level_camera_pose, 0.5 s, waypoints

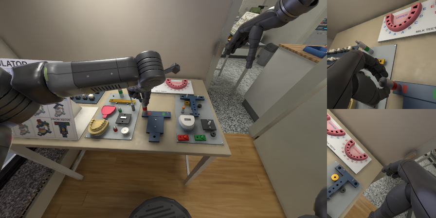R 264 143 396, 0 100 0, -20 0 98, 96, tips 15 -12 123, 21 106 124, 4 106 125, -13 107 122, -28 104 102. L -75 330 360, 0 100 0, 56 0 -83, 17, tips 15 -30 124, 24 -62 126, 6 -63 125, -10 -40 66, -22 -39 59. Base. Camera 1250, 2 72 69, 100 -3 0
R566536349500600500480500598096t500500500i500500500m500500500r500500500l500500500 L481582340500600500556500417017t500500500i500500500m500500500r500500500l500500500 B500500500

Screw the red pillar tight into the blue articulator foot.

L481583340500600500464500407000t501486496i499506498m499508498r500500495l502500495
